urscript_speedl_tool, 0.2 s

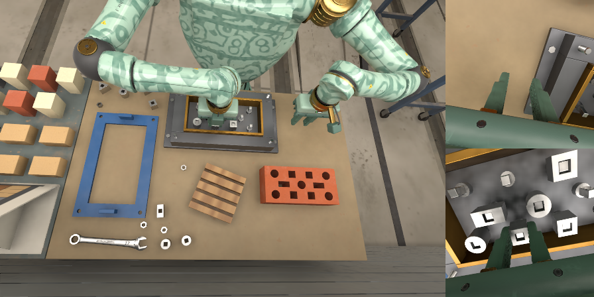R 40 625 299, 0 100 0, 100 0 -1, 23. L 312 582 297, 0 100 -1, -100 0 2, 31. Base. Camera 691, 10 94 32, 99 -10 0

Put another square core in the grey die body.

speedl(in_tool([0.001, 0.000, 0.002, 0.00, 0.00, 0.00]), a=5) # right
rq_move(178) # right
speedl(in_tool([0.000, 0.000, 0.000, 0.00, 0.00, 0.00]), a=5) # left
rq_move(183) # left
set_base([0.000, 0.000, 0.00])
